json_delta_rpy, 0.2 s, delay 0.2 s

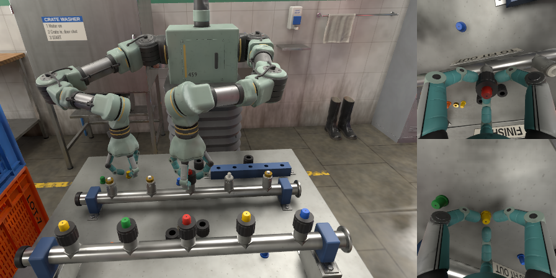R 403 -274 15, 0 0 -100, -15 99 0, 26, tips 0 -20 133, 18 11 133, -19 11 133. L 552 -61 88, -1 0 -100, -32 95 0, 33, tips 0 24 133, 21 -12 133, -21 -12 133. Base. Camera 1141 -34 549, -87 4 -49, 5 100 -1

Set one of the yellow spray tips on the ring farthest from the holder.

{"right": {"grip": 0.09, "thumb": {"thumb_x": 0.0, "thumb_y": 3.4, "thumb_z": 0.1}, "index": {"index_x": -2.9, "index_y": -1.7, "index_z": 0.1}, "middle": {"middle_x": 3.9, "middle_y": -2.2, "middle_z": 0.1}}, "left": {"position": {"x": 0.4, "y": 0.3, "z": -1.0}, "rotation": {"roll": 0.2, "pitch": 0.4, "yaw": -19.0}, "grip": 0.11, "thumb": {"thumb_x": 0.0, "thumb_y": -3.5, "thumb_z": -1.8}, "index": {"index_x": -1.4, "index_y": -0.2, "index_z": -2.6}, "middle": {"middle_x": 1.2, "middle_y": 0.6, "middle_z": -2.4}}}
